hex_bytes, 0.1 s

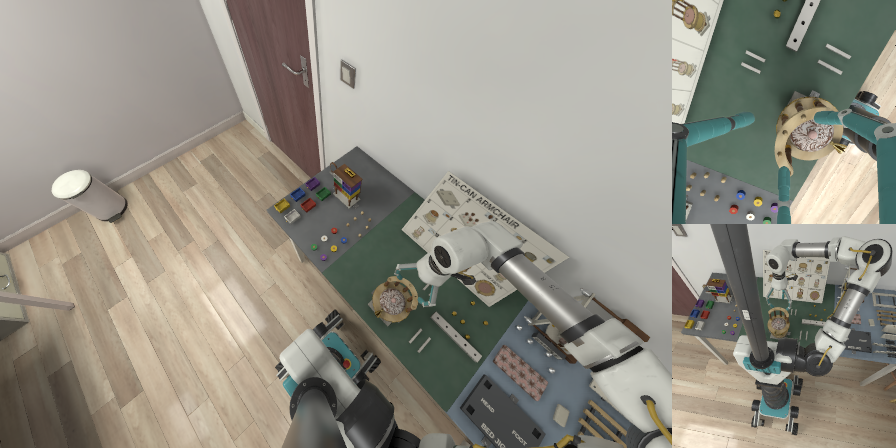R 244 752 170, 0 100 0, -80 0 -61, 81, tips 0 -47 199, 41 24 199, -41 24 199. Base. Camera 1773, 0 89 45, 100 0 0

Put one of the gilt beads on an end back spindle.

8C5776832800800800A7A8008248007E67EE8018187F2800800800800
